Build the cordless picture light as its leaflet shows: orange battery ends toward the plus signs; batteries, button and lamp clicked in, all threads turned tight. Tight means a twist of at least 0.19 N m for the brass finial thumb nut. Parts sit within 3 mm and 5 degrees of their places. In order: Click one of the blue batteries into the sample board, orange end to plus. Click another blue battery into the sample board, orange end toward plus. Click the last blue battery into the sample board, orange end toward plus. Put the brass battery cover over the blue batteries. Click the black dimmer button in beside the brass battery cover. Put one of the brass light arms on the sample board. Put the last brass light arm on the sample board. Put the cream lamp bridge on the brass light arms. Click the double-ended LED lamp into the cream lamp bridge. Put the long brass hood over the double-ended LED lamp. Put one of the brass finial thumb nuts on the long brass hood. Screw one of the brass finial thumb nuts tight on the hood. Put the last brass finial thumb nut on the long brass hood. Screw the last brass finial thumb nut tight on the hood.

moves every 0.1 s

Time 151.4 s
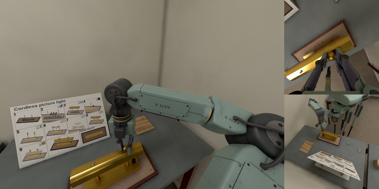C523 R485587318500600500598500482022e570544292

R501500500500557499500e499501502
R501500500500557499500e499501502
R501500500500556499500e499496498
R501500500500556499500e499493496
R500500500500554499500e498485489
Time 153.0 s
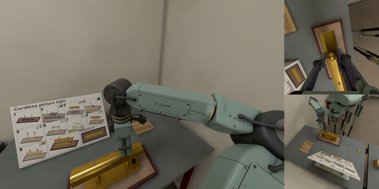C523 R485587318500600501529500404031e570541290

R500500500499446500500e500535529
R500500500500443500500
R500500500500444500500e498520516
R500500500500443500500e499504504
R500500500500443499500e500494497
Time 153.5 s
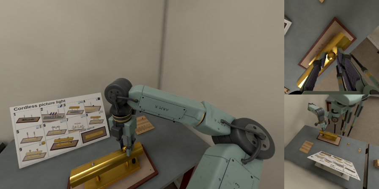C523 R485587318500600500596500471031e569553300

R500500500500445500500e500497498
R500500500500445500500e500502501
R500500500500443500500e500501500
R500500500500443500500e500500500
R500500500500444500500e500498499
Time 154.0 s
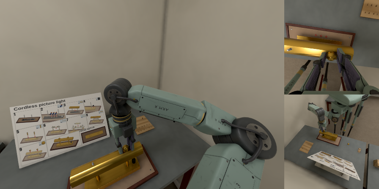C523 R485587318500600500576500565031e569553300

R500500500500444500500e500500500
R500501500500443500500e499503502
R500500500499444500500e500501501
R500500500500443500500e500499499
R500500499500444500500e499498499
